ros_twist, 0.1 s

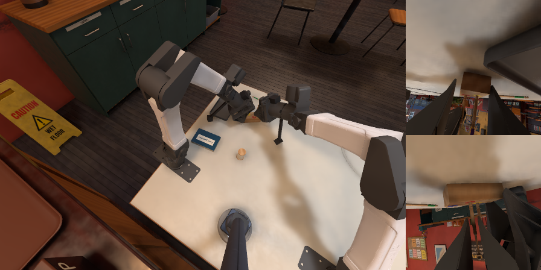R 420 149 857, 27 82 -51, -95 32 -1, 14. L 390 205 824, 45 -53 -72, 76 65 -1, 49. Camera -104 42 1432, 43 33 -84, 60 -80 0

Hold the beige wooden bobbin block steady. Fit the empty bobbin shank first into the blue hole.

right_twist: {linear: {x: 0.009, y: 0.016, z: -0.003}, angular: {x: 0.00, y: -0.03, z: -0.01}}
right_gripper: {position: 0.014}
left_twist: {linear: {x: 0.016, y: -0.005, z: -0.011}, angular: {x: 0.01, y: -0.05, z: -0.01}}
left_gripper: {position: 0.050}
